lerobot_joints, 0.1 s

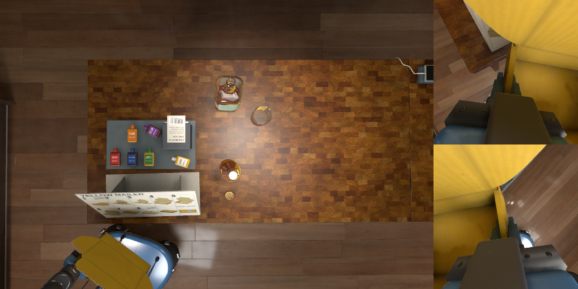R joints -22 -24 130 -20 -82 39, 380 -175 86, 50 -16 -85, -32 -95 -1, 13. L joints -27 -8 118 -5 -79 8, 455 43 86, 50 -17 -85, -32 -95 0, 13. Torso joints 802. Base. Camera 991 -297 1175, 2 0 -100, 31 -95 1
{"right_j1.pos": -22.2, "right_j2.pos": -23.5, "right_j3.pos": 130.5, "right_j4.pos": -20.0, "right_j5.pos": -82.2, "right_j6.pos": 39.3, "right_grip.pos": 14, "left_j1.pos": -27.1, "left_j2.pos": -8.0, "left_j3.pos": 118.2, "left_j4.pos": -4.5, "left_j5.pos": -78.9, "left_j6.pos": 8.0, "left_grip.pos": 14, "t1.pos": 801.9, "forward.pos": 0.0, "left.pos": 0.0, "turn_left.pos": 0.0}

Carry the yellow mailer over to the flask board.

{"right_j1.pos": -21.9, "right_j2.pos": -23.4, "right_j3.pos": 130.3, "right_j4.pos": -19.9, "right_j5.pos": -82.4, "right_j6.pos": 39.2, "right_grip.pos": 8, "left_j1.pos": -26.8, "left_j2.pos": -8.1, "left_j3.pos": 118.4, "left_j4.pos": -3.9, "left_j5.pos": -78.7, "left_j6.pos": 7.5, "left_grip.pos": 9, "t1.pos": 801.9, "forward.pos": -11.9, "left.pos": 37.3, "turn_left.pos": -0.6}
